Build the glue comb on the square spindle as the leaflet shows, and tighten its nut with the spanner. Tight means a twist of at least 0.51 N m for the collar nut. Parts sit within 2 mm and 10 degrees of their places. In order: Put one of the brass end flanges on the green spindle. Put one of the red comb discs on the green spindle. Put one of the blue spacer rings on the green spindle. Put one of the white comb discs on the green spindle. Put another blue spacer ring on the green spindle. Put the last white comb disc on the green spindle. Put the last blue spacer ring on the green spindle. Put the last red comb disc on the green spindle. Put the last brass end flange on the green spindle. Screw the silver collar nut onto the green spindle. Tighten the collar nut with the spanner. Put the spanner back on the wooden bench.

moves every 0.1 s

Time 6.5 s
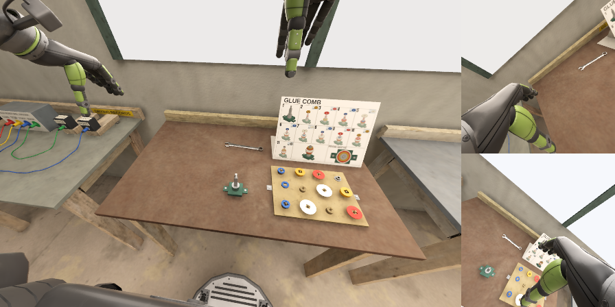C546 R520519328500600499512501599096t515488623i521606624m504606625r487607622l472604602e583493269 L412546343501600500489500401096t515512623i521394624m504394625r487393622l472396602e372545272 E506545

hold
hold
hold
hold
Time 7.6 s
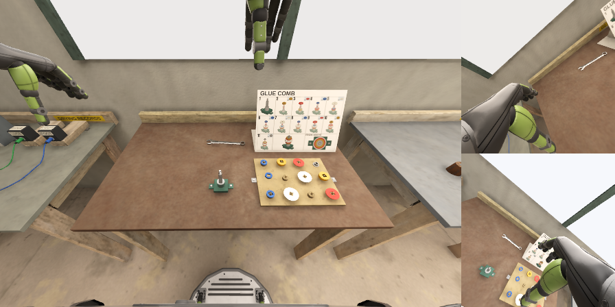C547 R510519330500600499502501600096t515488623i523605624m505606625r488568617l474580609e578492277 L402545334501600500498500400096t515512623i521394624m504394625r487393622l472396602e369544260 E500546

Rr502459450l507445459
Rr501485464l502474455
Rr501498482l501496472
Rl500501493
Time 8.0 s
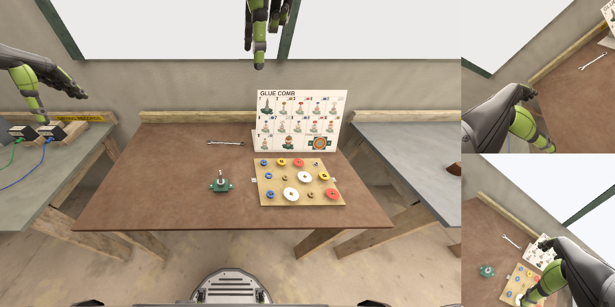C547 R510519330500600499502501600096t515488623i523606624m506606625r490540569l478539562e578492277 L402545334501600500498500400096t515512623i521394624m504394625r487393622l472396602e369544260 E500546

Rr500500498l501500498
R500500498500500501500r500500498l500500498
R497502497498500504500
R492505496495500509500
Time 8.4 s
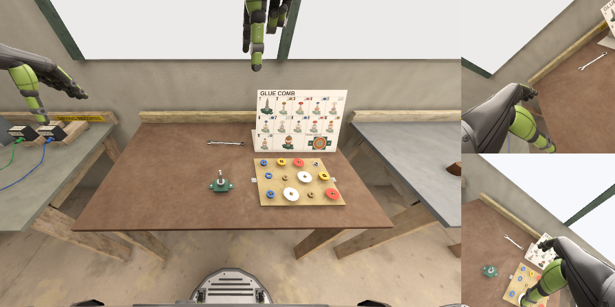C547 R509520330496600497502503600096t515488623i523606624m506606625r490540566l478539560e579493277 L402545334501600500498501400096t515512623i521394624m504394625r487393622l472396602e369544260 E500546

R486507495493500513500e503506506
R481508493490500518500e505507506
R476508491487502523500e507510509
R473505488483503527500e509513511
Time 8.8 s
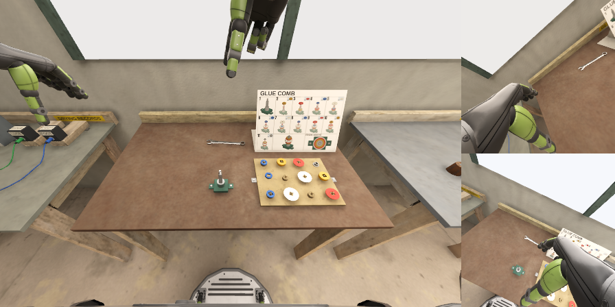C547 R498523326467592482501520598096t515488623i523606624m506606625r490540566l478539560e581496280 L402545334500600500498501400096t515512623i521394624m504394625r487393622l472396602e369544260 E500546

R470501485479505531500e510516512
R470494485474507534500e511519513
R471486485469510537500e512521514
R475477489464512539500e514524513
